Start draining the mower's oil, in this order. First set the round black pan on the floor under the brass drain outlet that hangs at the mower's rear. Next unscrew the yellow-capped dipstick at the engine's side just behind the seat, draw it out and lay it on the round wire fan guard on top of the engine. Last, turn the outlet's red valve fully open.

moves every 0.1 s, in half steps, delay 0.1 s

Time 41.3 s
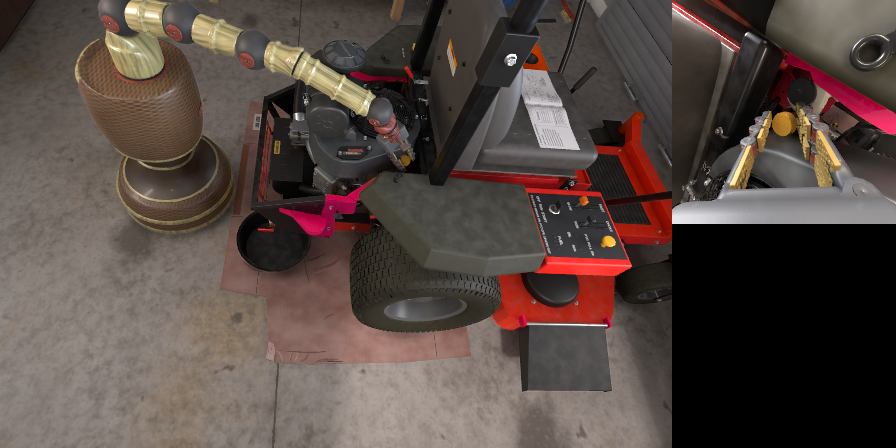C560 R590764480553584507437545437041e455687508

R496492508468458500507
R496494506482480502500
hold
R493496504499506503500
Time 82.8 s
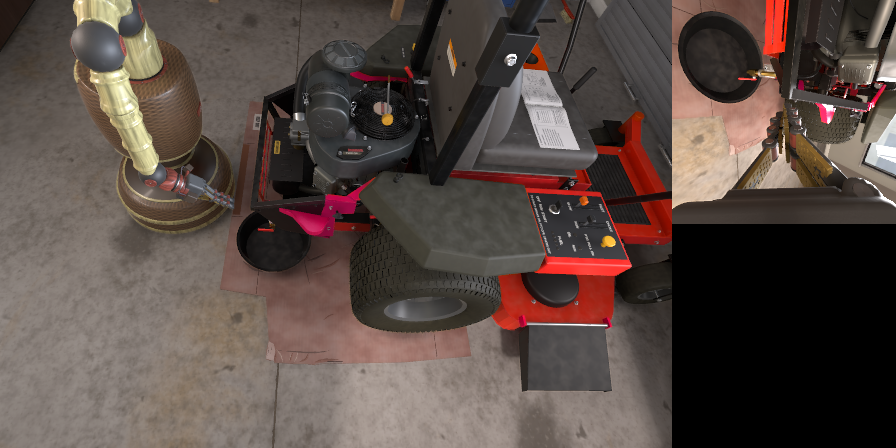C560 R431808447576564504564424510000e374660455

R509608520504512507500e537596477
R522606522504508505500
R532606521503508503500
R539600516501506504500
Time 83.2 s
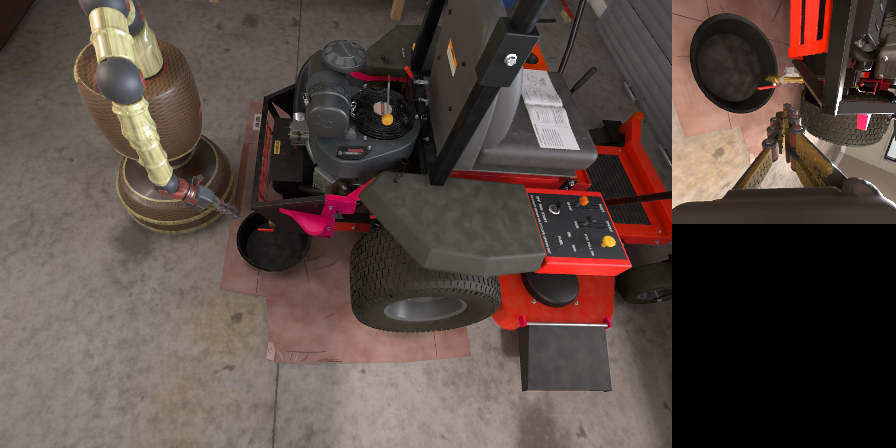C560 R435832451574567502567426502000e382681453

R544594513499504503500
R549586507
R540564506500502500500
R528536501
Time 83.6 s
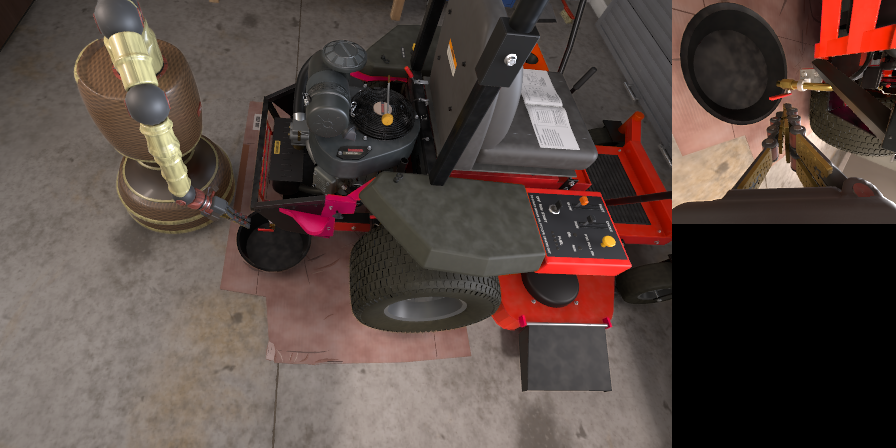C560 R444851454573568501568427500000e391700456

R515512499
hold
hold
hold
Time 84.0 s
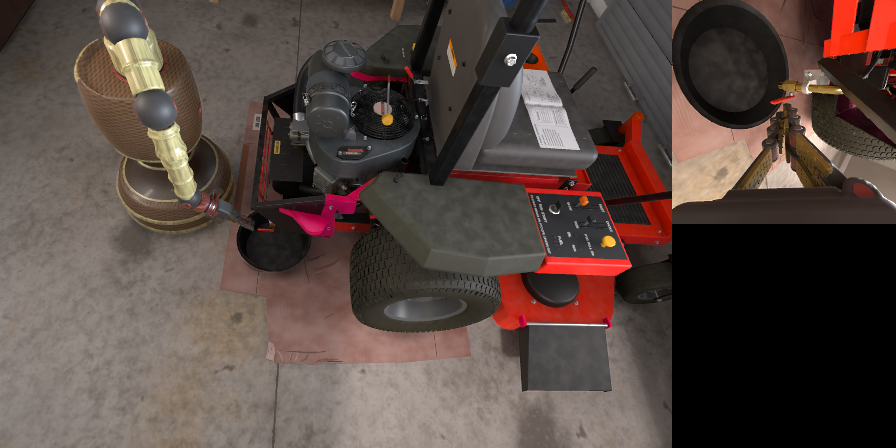C560 R446853454573568501568427500000e392702457

hold
hold
R502496499
R503496497
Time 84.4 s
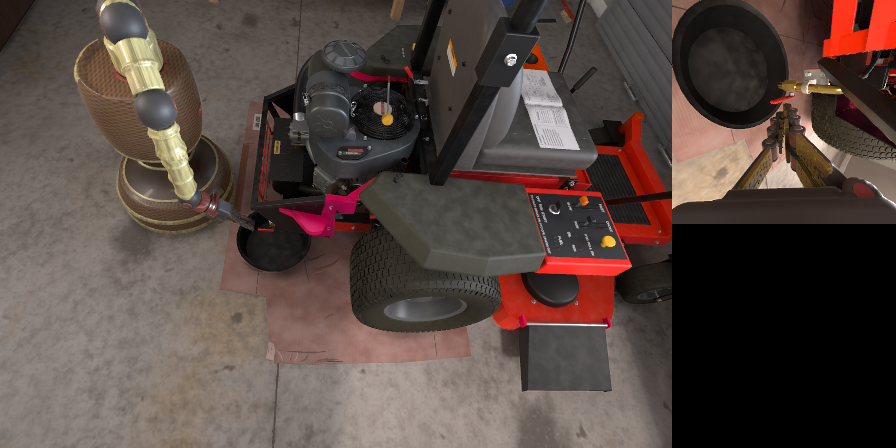C560 R446853454573568501568427500000e393702457

hold
hold
hold
R507506502
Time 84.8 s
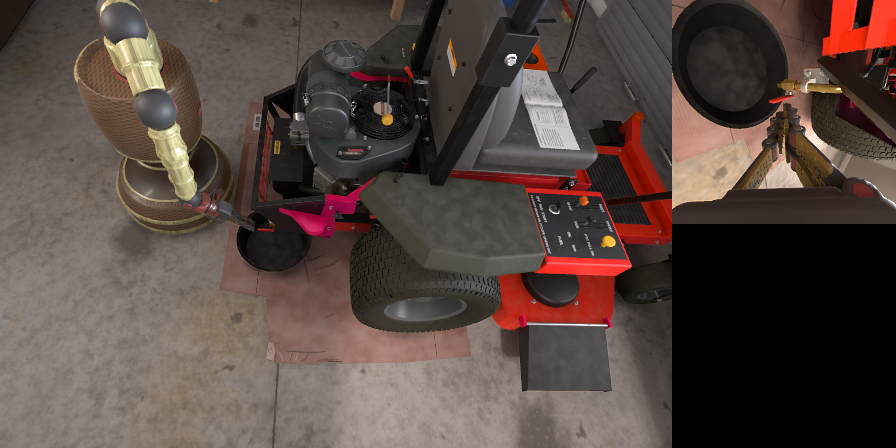C560 R446853453573568501568427500000e393702457

R515516501
R522528503
R526536502
R522534501
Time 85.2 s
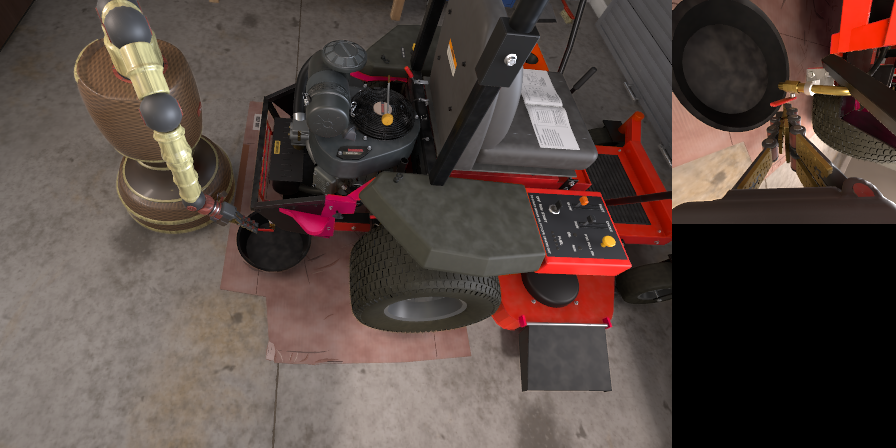C560 R451859453573568501568427500000e396708458

R511526501
R503522501499502496500
R499522503500500494500
R501530502501500496500
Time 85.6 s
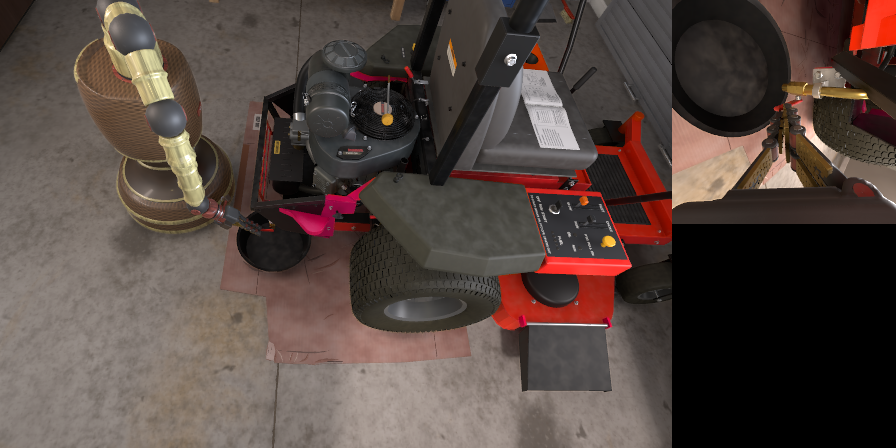C560 R452863453576565501565424500000e395714459

R503538501499502498500
R507538502497502497500
R509536501497502497500
R513534502497500497500
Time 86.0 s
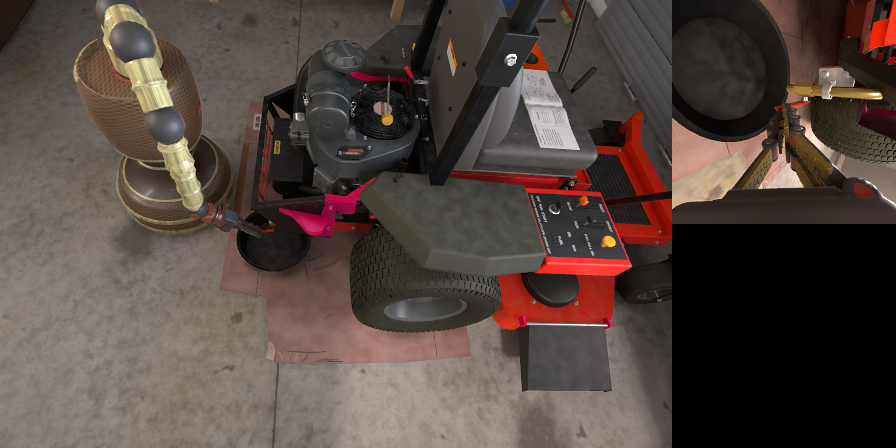C560 R452869453579561501561421500000e393722460

R517534501499500496500
R520532502499502496500
R523528501497502497500
R526526502497502497500
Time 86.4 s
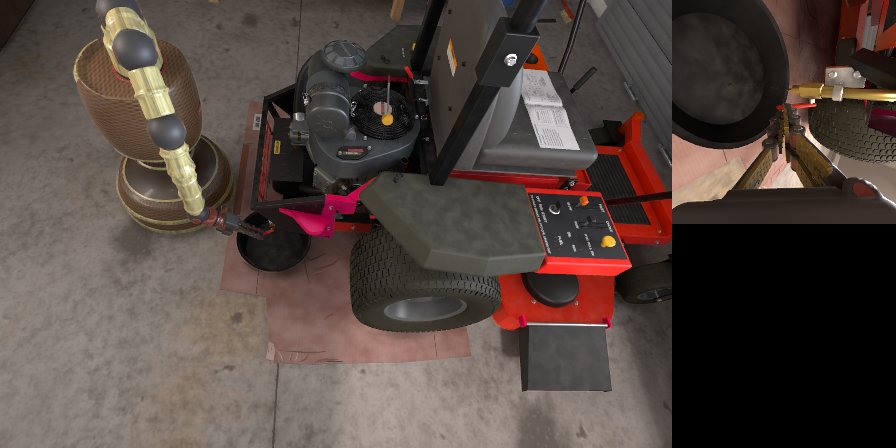C560 R455873453582558501558418500000e393730461

R526524502497500497500
R526520502497500497500
R525516500497502499500
R527516499497502499500
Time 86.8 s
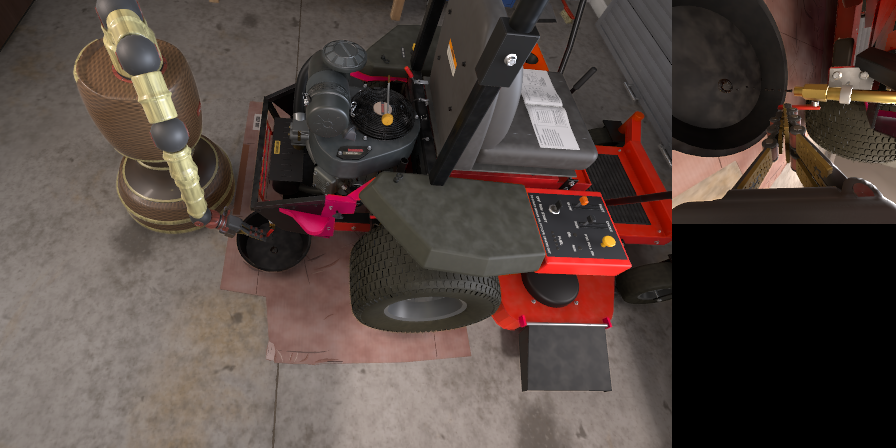C560 R458876453584554501554416500000e393735463

R528514501497502499500
R525512500497502499500
R522510501
R519508500498500501500
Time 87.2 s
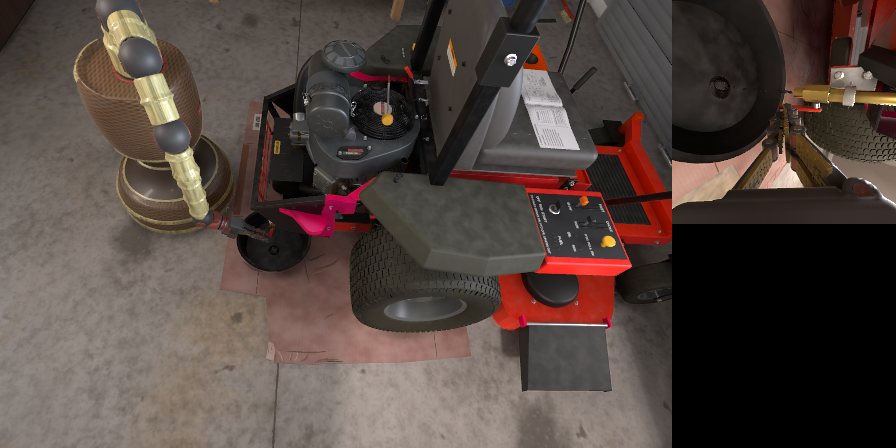C560 R460877453585552501552415500000e393738465

hold
hold
hold
hold
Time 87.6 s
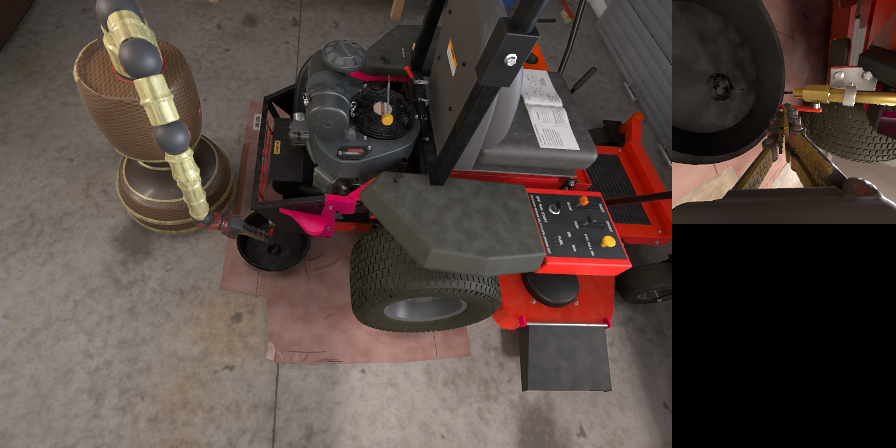C560 R460877453585552502552415500000e393738464

hold
hold
hold
R519508500
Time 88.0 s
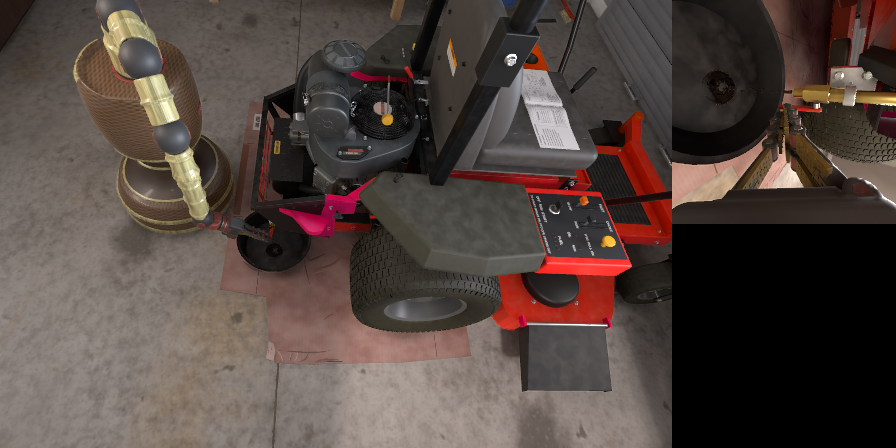C560 R460877453585552502552415500000e393738464

R522506501
R523506501
R528506501
R530504501
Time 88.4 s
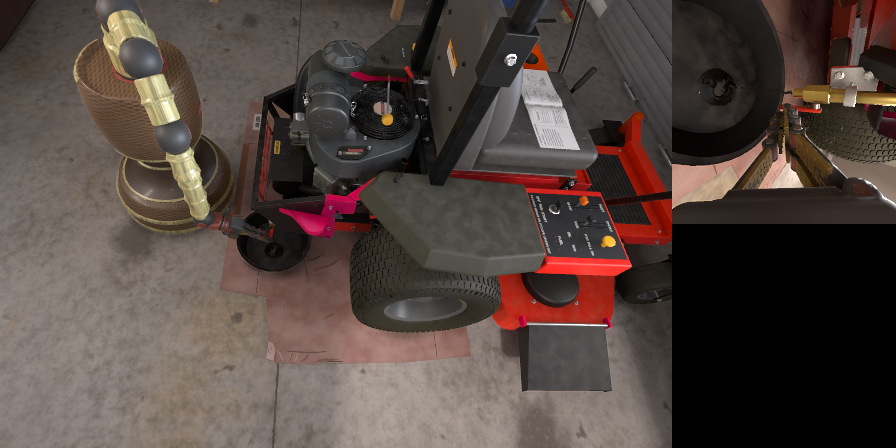C560 R461877453585552501552415500000e394738465

R530504501
R527502499
R525502500
R525502500
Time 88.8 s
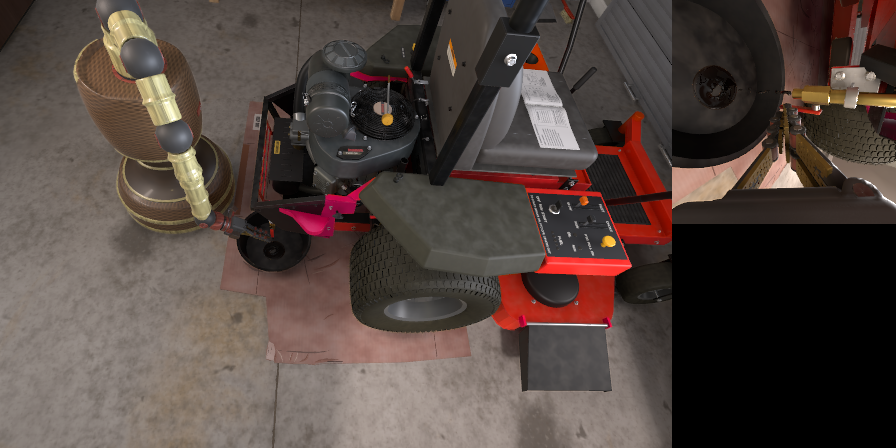C560 R462877453585553502553415500000e395738465

hold
hold
hold
hold
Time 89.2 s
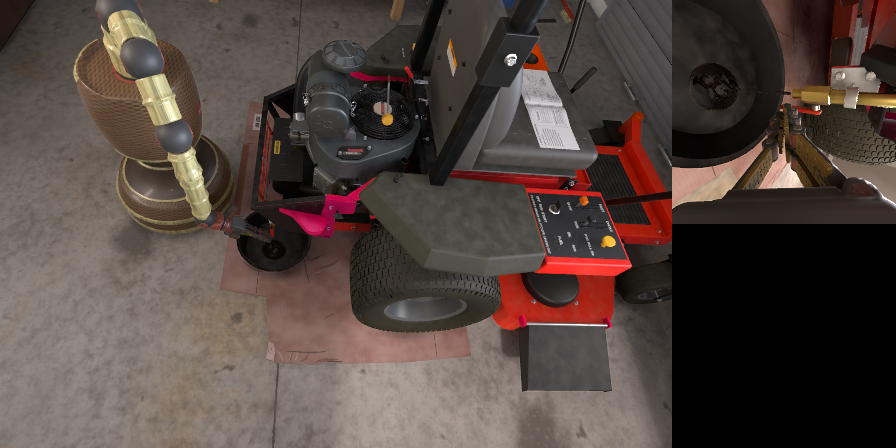C560 R462877453585553502553415500000e395738465

hold
hold
hold
hold
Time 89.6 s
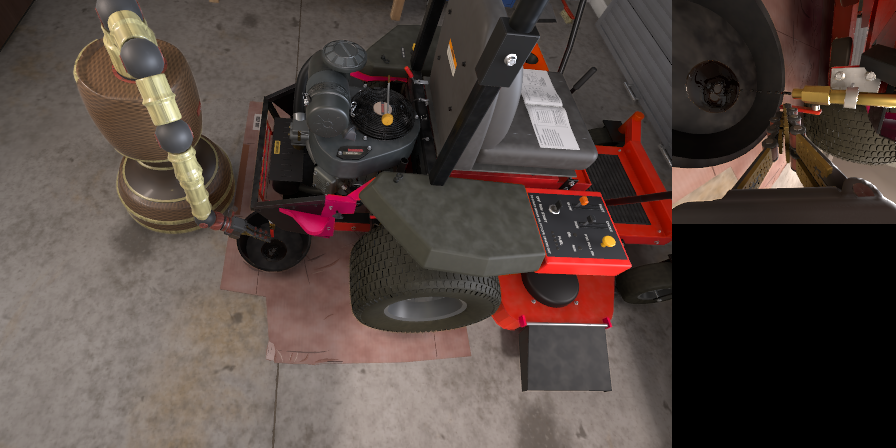C560 R462877453585553502553415500000e395738465

Re525504504
hold
hold
hold
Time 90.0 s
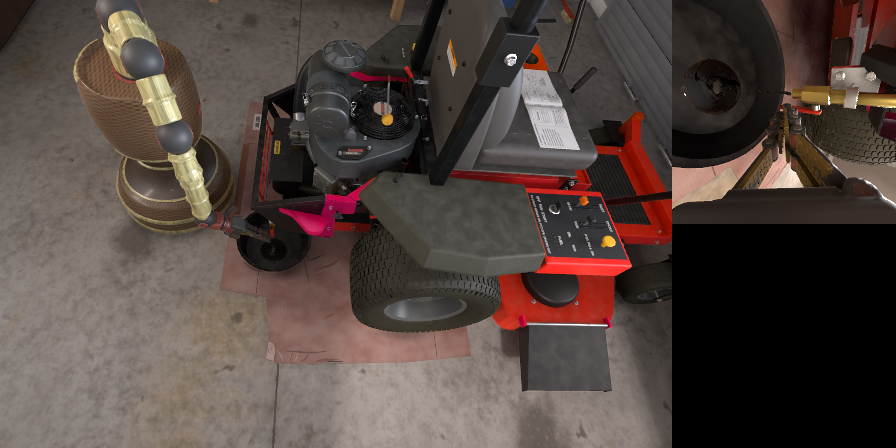C560 R462877453585553501553415500000e395738465

hold
R525502500
hold
hold
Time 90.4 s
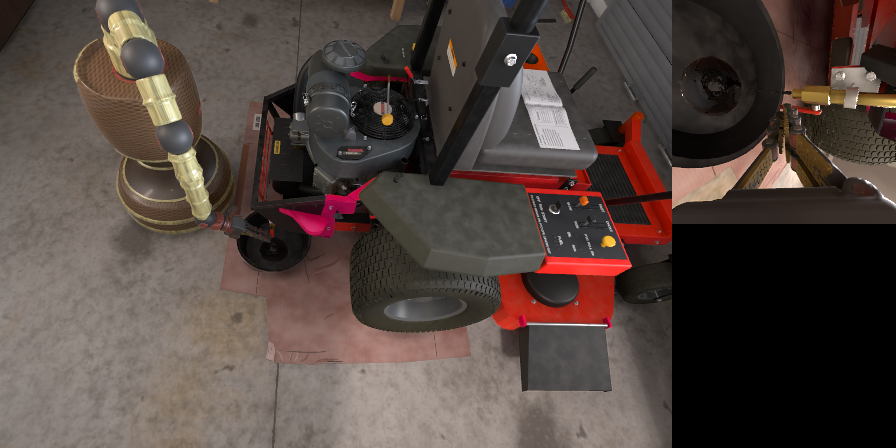C560 R462877453585553501553415500000e395738465

hold
hold
hold
hold
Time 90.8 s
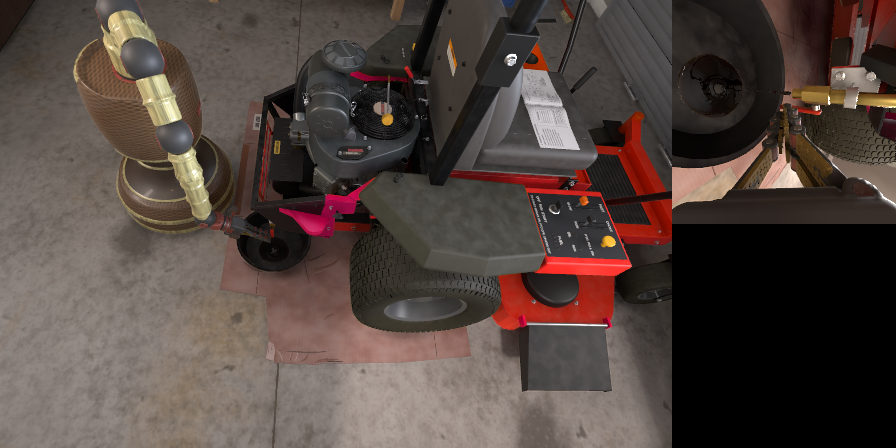C560 R462877453585553502553415500000e395738465

hold
hold
hold
hold
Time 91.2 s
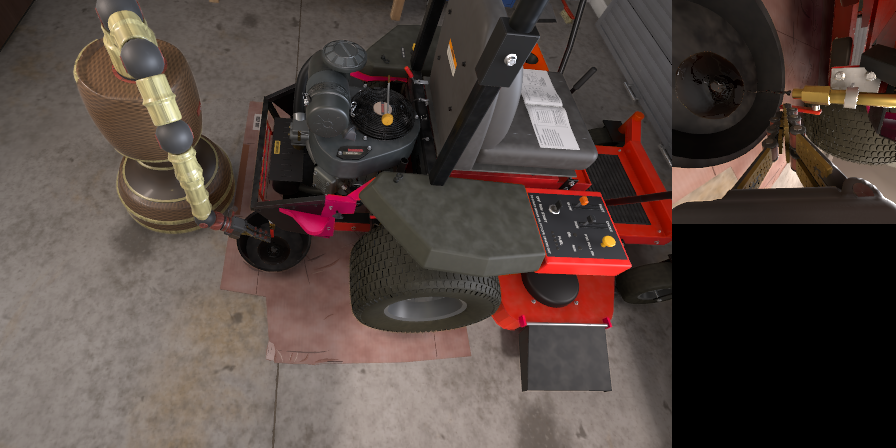C560 R462877453585553502553415500000e395738465

hold
hold
hold
hold
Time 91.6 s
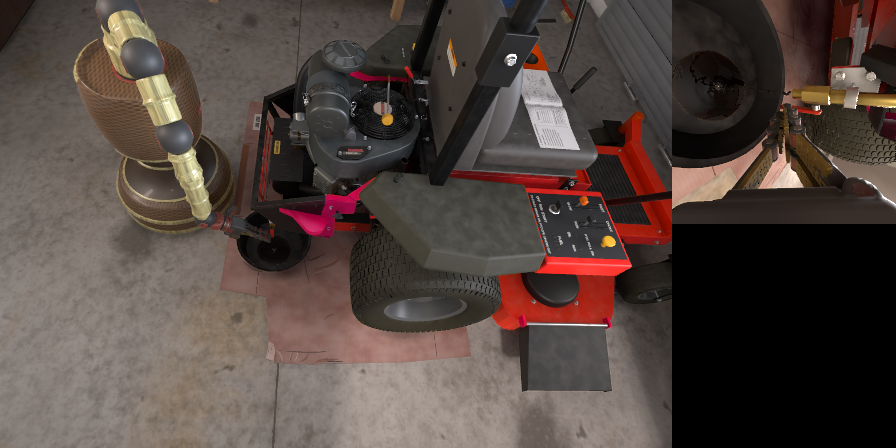C560 R462877453585553502553415500000e395738465

hold
hold
hold
R517500501
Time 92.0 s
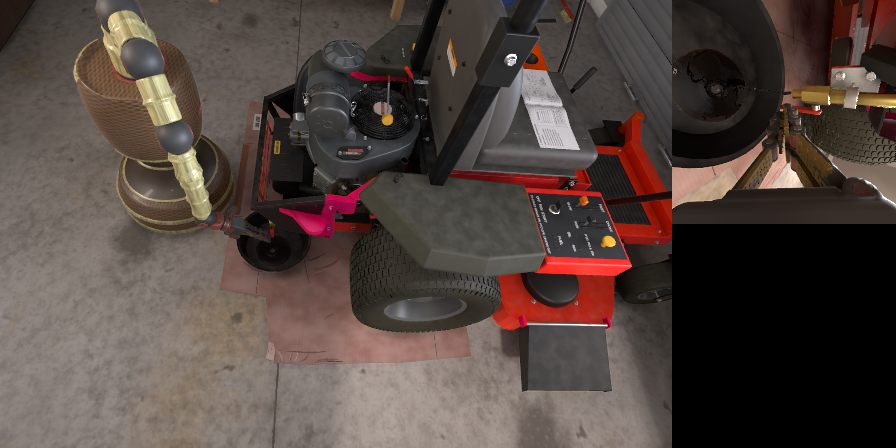C560 R462877453585553502553415500000e395738465

R509500501
R492496501
R471492501498502501540
R448482503498502501540
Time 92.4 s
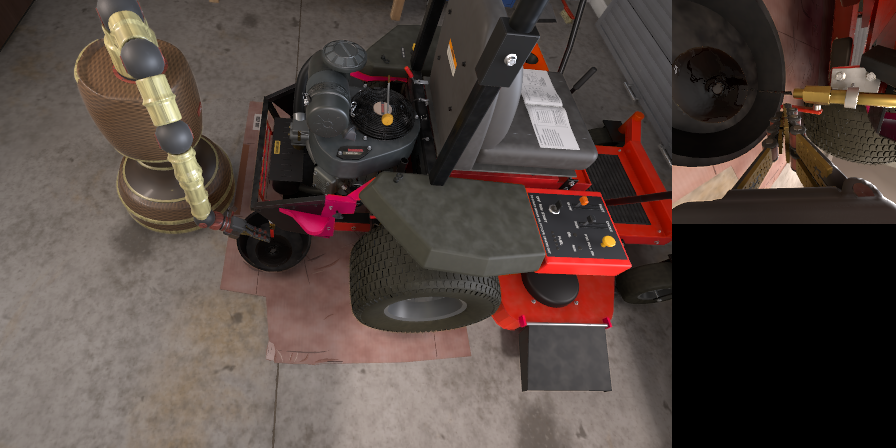C560 R460877454585553501553415500000e394737464

R430470500500500500540
R420460500500500500540
R413454500500500500540
R417452503500500500540
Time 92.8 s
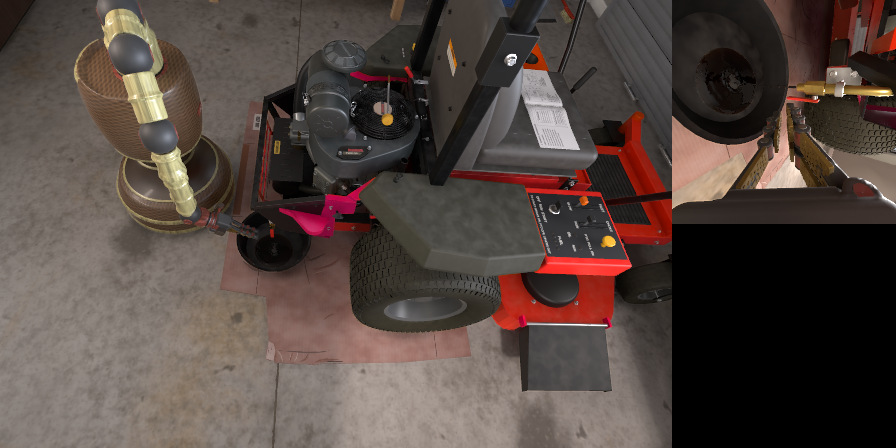C560 R443870453585553500553415500016e382729457

R425456502500500500540
R444466502500500500540
R462478500500498500540
R481488500500498500537
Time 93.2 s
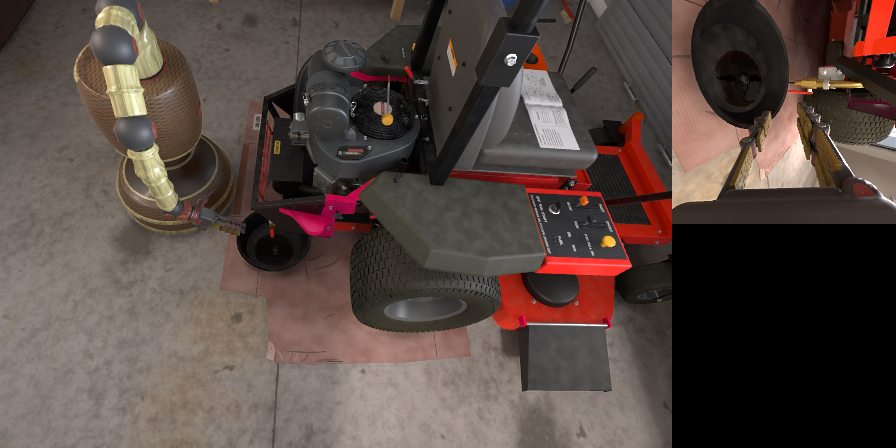C560 R431863453585553500553415500052e372722453

hold
hold
hold
hold
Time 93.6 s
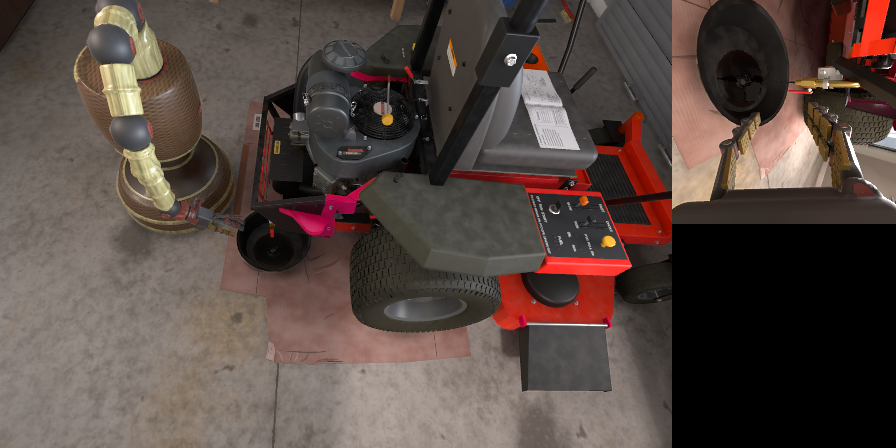C560 R430863453585553500553415500080e371722453

hold
hold
hold
hold
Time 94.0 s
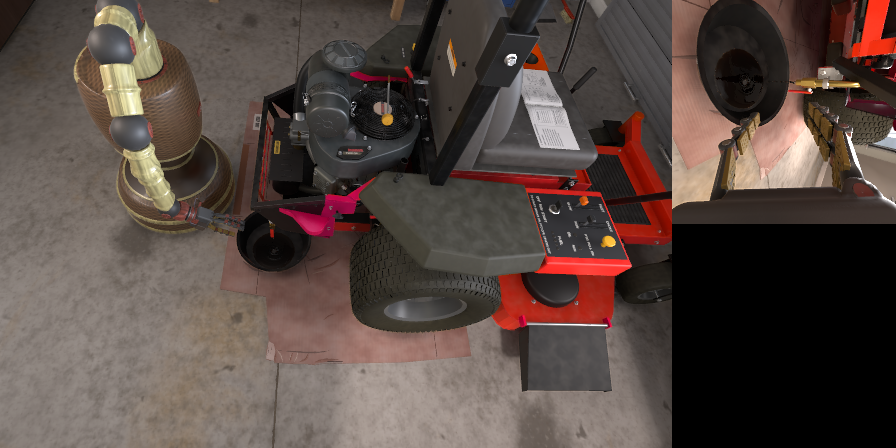C560 R430863453585553501553415500080e371722453

hold
hold
hold
hold
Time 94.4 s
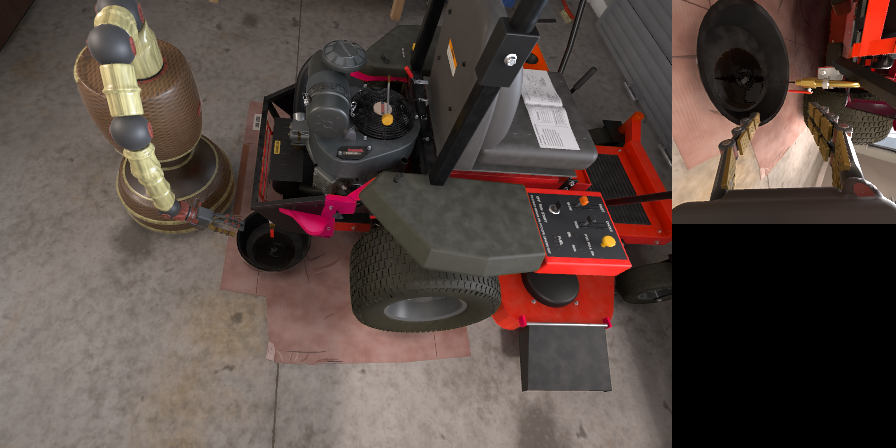C560 R430863453585553501553415500080e371722453

hold
hold
hold
hold
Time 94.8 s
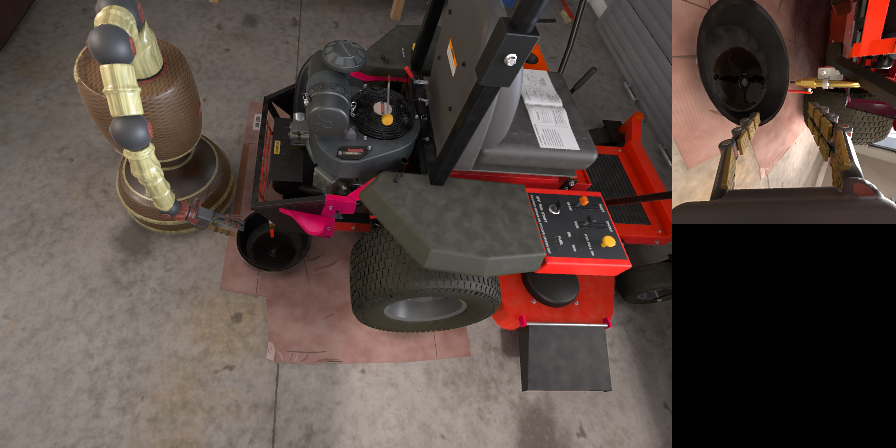C560 R430863453585553501553415500080e371722453

hold
hold
hold
hold
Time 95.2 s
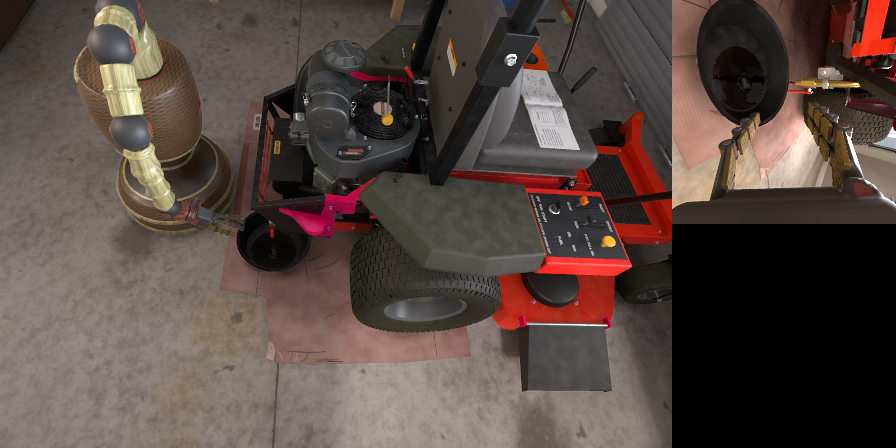C560 R430863453585553501553415500080e371722453

hold
hold
hold
hold
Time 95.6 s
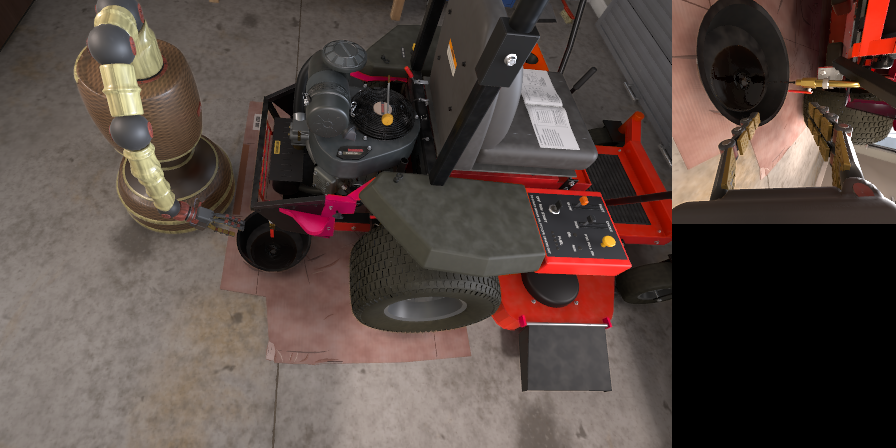C560 R430863453585553501553415500080e371722453

hold
hold
hold
hold
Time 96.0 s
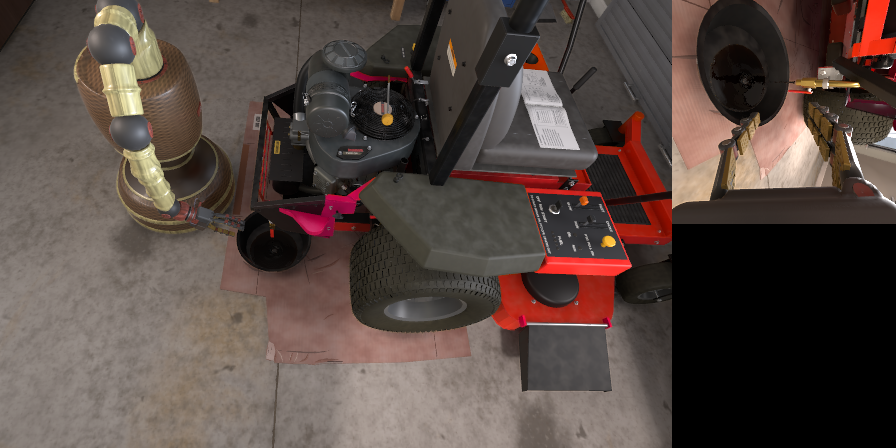C560 R430863453585553501553415500080e371722453

hold
hold
hold
hold
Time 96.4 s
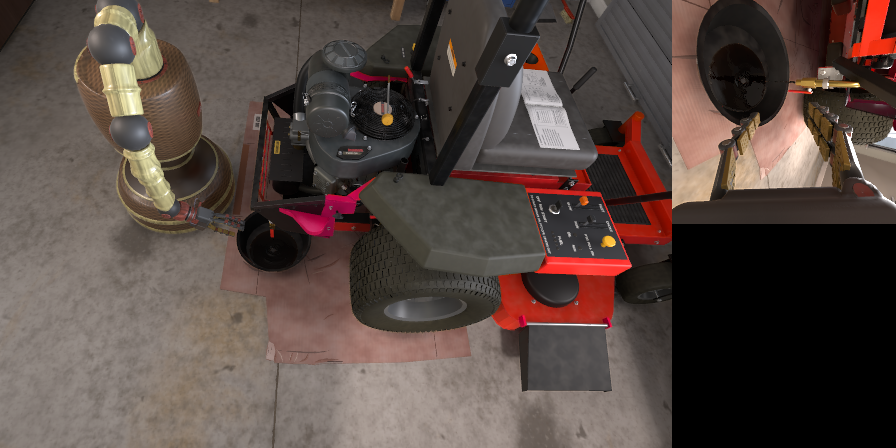C560 R430863453585553501553415500080e371722453

hold
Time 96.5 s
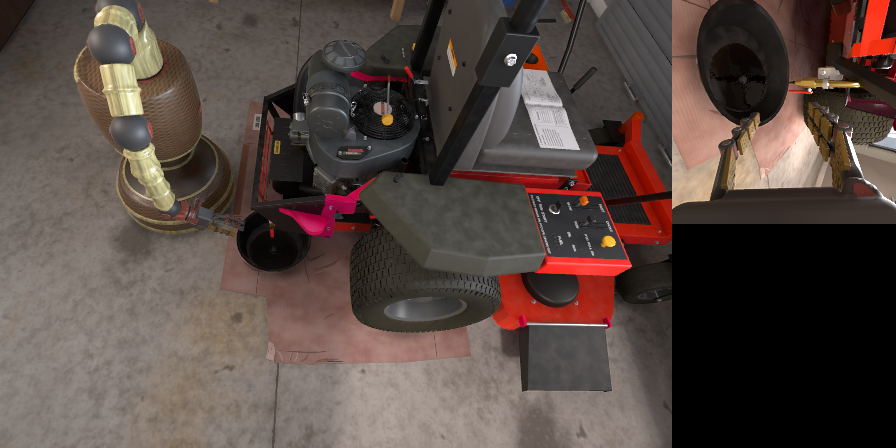C560 R430863453585553501553415500080e371722453

hold
hold
hold
hold
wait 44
done
